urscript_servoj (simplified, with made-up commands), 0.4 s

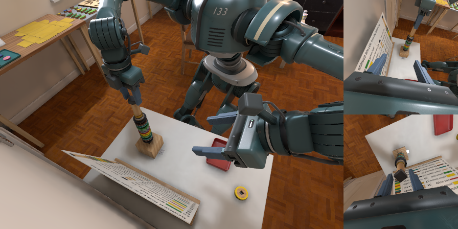R joints 116 -3 -111 65 -57 83 41, 489 60 348, 0 0 -100, -35 94 0, 43. L joints 65 89 -49 104 133 -70 130, 429 332 408, 35 -71 -61, -90 -43 -1, 74. Torso joints 374. Base. Camera 580 454 728, -31 -53 -79, -80 59 -8
right: servoj([2.0312, -0.0551, -1.9289, 1.1308, -0.9916, 1.4570, 0.7142])
right: rq_move(155)
left: servoj([1.1412, 1.5543, -0.8579, 1.8215, 2.3133, -1.2242, 2.2648])
left: rq_move(83)
set_torso([0.374])
set_base([0.000, 0.000, 0.0000])

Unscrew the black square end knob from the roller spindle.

right: servoj([2.1072, -0.0904, -2.0559, 1.1290, -0.8551, 1.3921, 1.5234])
left: servoj([1.1415, 1.5538, -0.8575, 1.8210, 2.3126, -1.2248, 2.2657])
set_base([0.000, 0.000, 0.0001])
